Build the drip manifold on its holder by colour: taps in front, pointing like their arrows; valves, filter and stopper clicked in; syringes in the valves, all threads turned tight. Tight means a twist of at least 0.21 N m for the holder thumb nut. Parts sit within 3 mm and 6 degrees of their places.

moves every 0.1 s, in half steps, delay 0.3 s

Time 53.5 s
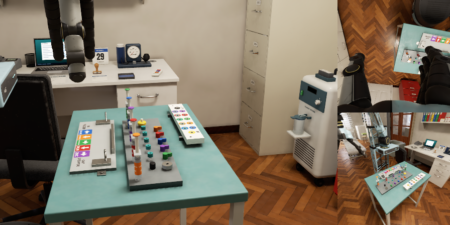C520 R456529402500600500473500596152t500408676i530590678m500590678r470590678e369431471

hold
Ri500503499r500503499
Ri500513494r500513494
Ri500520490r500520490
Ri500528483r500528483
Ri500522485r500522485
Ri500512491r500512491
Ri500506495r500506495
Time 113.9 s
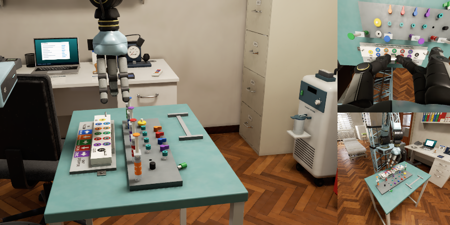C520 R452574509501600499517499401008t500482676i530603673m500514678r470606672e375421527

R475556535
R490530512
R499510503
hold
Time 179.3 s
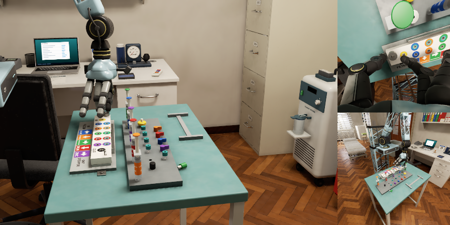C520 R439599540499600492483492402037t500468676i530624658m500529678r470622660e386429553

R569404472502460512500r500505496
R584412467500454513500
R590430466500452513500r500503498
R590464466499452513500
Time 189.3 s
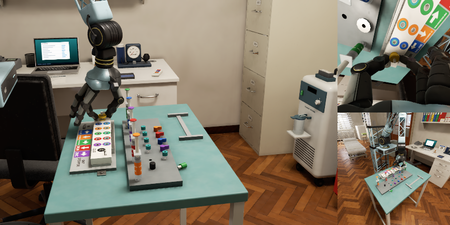C520 R439602532487598511413494451025t500477674i530597676m500525678r470595676e396433548

hold
Rt500499499m500502500
Rt500499499m500501500
R500498500t500494502i500527481m500500501r500530481
R500490500i500523485m500500501r500524486
R500476500500496500500r500520487
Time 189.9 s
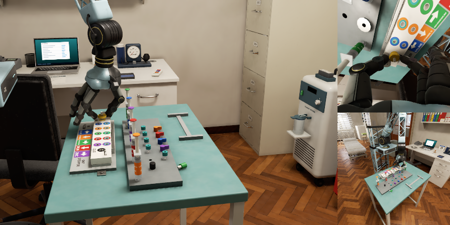C520 R438601532487598512413494451030t500475673i530598676m500528677r470595676e396433548

R504448499500486500500t500498501i500509493r500509492
R508420499497472499500
R514408497497450497500r500503497
R518414496497432497500i500503497r500505496
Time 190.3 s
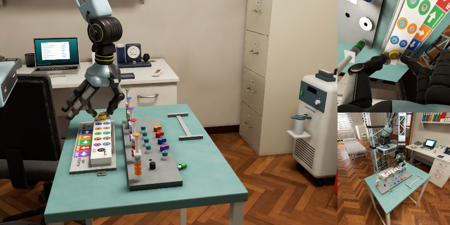C520 R438598532486598511414494449035t500470675i530621661m500528678r470620661e394431548

R523442493499424496500
R525468493499422496500r500503497
R523490493499420496500i500503497
R523498493500420496500
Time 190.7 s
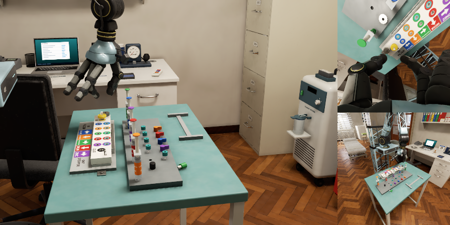C520 R442580531486599504440495420035t500470675i530623659m500528678r470623659e379424544

R521500494500422496500
R521500494500422496500i500504496
R521500494502422495500
R522500492502422495500
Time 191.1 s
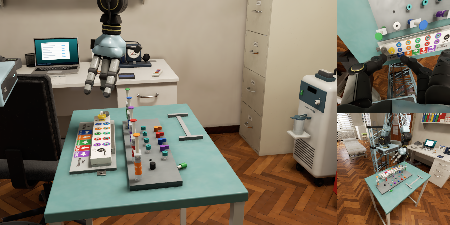C520 R447578530489599497495496400035t500470675i530622659m500528678r470624657e378423542

R522500492503422497500
R523500493505422496500
R522500492505422496500
R522502490506422498500
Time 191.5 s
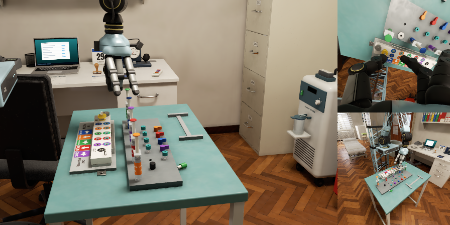C520 R452578528495600493551497414035t500470675i530622659m500528678r470625657e378423539

R522516492504420499500
R523536493504420500500
R522564492504422500500
R522584492504426500500
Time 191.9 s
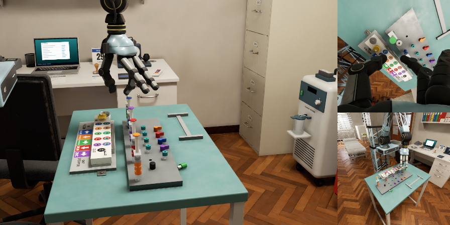C520 R457579526500600496593498463035t500470675i530622659m500528678r470625657e381423533

R519590493504438500500
R515582494504454500500
R507556497502474499500
R502528499
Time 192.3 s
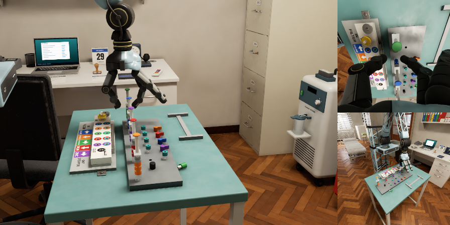C520 R461592525500600499599500511035t500470675i530622659m500528678r470625657e392428529

R498508501
hold
R502500499500500500500
hold
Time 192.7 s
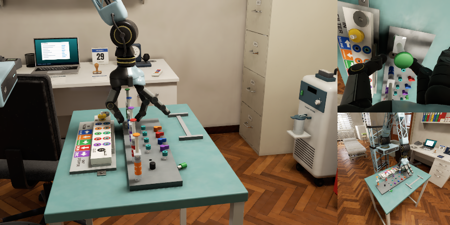C520 R463602525500600500596500527035t500470675i530622659m500528678r470625657e403434526

hold
hold
R498502501501506497500
R496504500500510496500
R496510500500510496500
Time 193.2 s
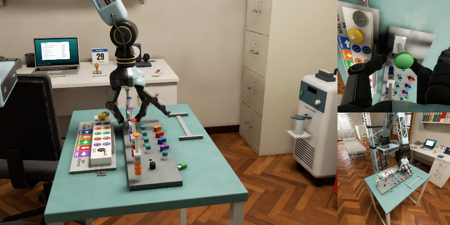C520 R463602524500600500596500527035t500470675i530622659m500528678r470625657e403434526

R498516501501508497500
R500520500
R499518498
R498512501
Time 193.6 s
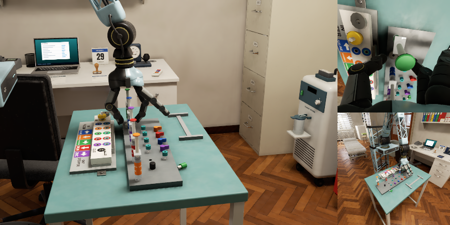C520 R462604525503600500598497521035t500470675i530622659m500528678r470625657e404435526

R500506500
R500502500
Rt500501500i500503498m500498500
Rt500504500m500495500
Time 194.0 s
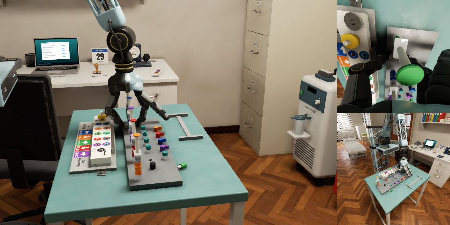C520 R462607525503600501598497520035t500470675i530622659m500528678r470625657e406436526

Rm500495500
Rt500504501m500495500
Rt500504501m500495500
Rt500504500m500495500
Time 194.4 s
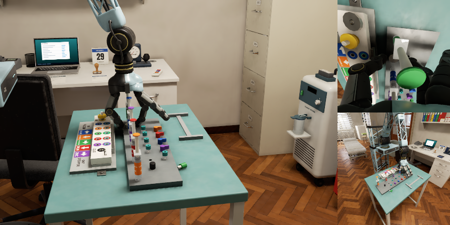C520 R462607525503600501598497520032t500471675i530623658m500526678r470625657e406436526

Rt500501499m500498499
Rt500503498i500497503m500494497r500497503
Rt500505498i500493506m500492497r500493506
Ri500493506r500493506
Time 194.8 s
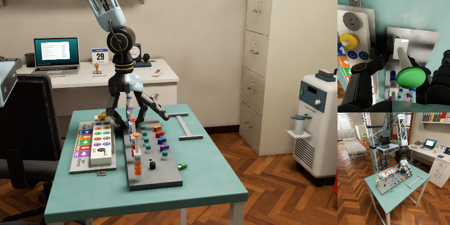C520 R462607525503600501598497520025t500474676i530625657m500522679r470625657e406436526

Ri500492506r500492506
R500498500i500492506r500492506
R500494500i500492506r500492506
R500486500i500492505r500492505
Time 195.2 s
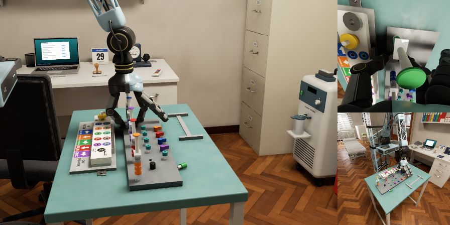C520 R462607525503600501598497520023t500475676i530619662m500521678r470619662e406436526

R500480500i500492505r500493504
R500472500
R500468500i500494503r500494503
R500466500r500494503
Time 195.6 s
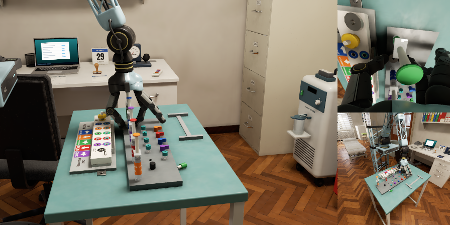C520 R462606525503600501598497520023t500475676i530610668m500521678r470610668e405436526

R500468500i500496502
R500474500
R499482498
hold
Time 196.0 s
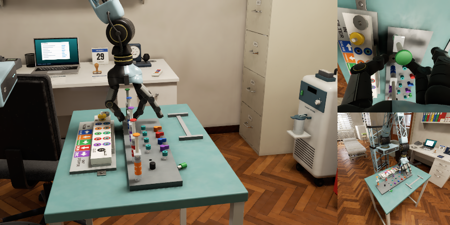C520 R462600525503600501598497520023t500475676i530602673m500521678r470602672e400432526

hold
hold
R500490500
R498476501
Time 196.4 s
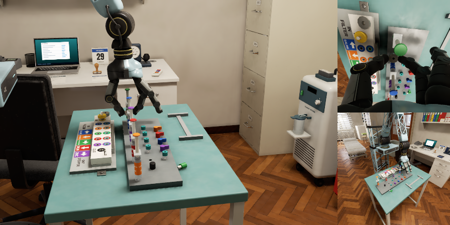C520 R462596524503600501598497520023t500475676i530601674m500521678r470600673e396430526

R498448501
R499424498500498500500
R498408490500488500500
R495414476500476500500
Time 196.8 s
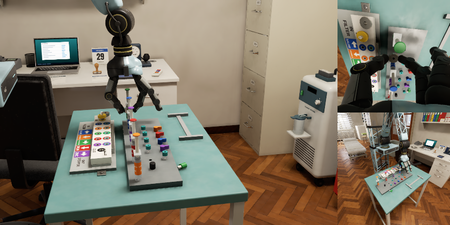C520 R462593525503600501598497520023t500475676i530600674m500521678r470600673e395429526

R495440457500456500500
R494468445501438502500
R493488436499430503500
R491496435499430503500
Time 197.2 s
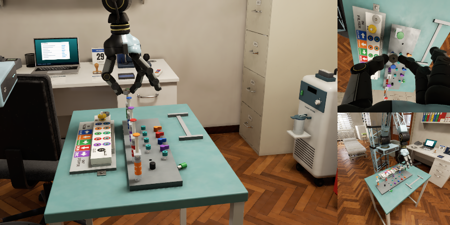C520 R462575521504600501595496532023t500475676i530600674m500521678r470600673e381423524

R489500436498430501500
R491500437498430501500
R491500435498430501500
R491500435498428501500
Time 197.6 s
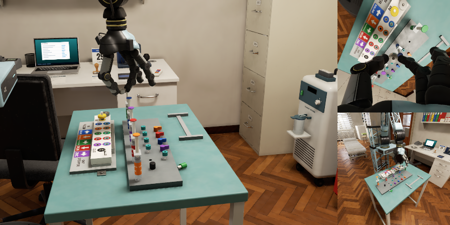C520 R460572508501600502567497574023t500475676i530600674m500521678r470600673e377422517

R490500433497426499500
R490500433497426499500
R488506434498426501500
R489520431498424501500
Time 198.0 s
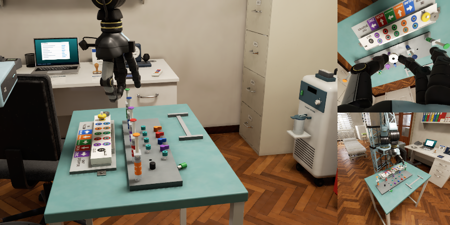C520 R458572495500600502520498598023t500475676i530600674m500521678r470600673e377422510

R489540430497424499500
R489566430497424499500
R489584436497430499500
R492586450497444499500
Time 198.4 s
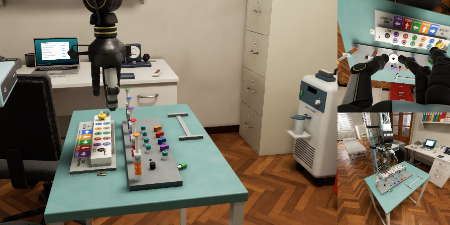C520 R455575480500600501465499594023t500475676i530600674m500521678r470600673e377423502

R494570466499462498500
R497544486500480500500
R499522496
hold
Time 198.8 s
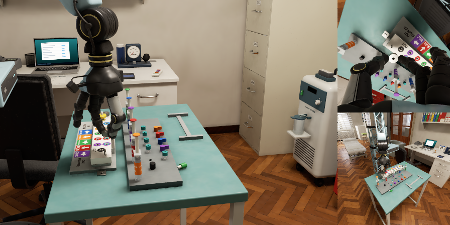C520 R453592468500600500427500568023t500475676i530600674m500521678r470600673e385430489

hold
R500498500499500498500
hold
hold
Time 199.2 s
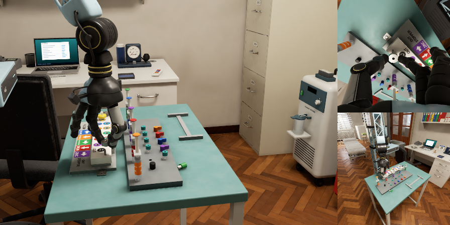C520 R453596467500600500423500564023t500475676i530600674m500521678r470600673e388433484

R499500496
R497502493
R496506491
R497510493
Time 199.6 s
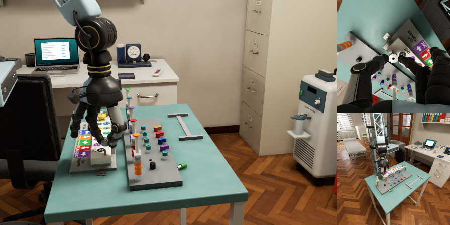C520 R453596467500600500423500564023t500475676i530600674m500521678r470600673e388433484

hold
hold
hold
R500500500
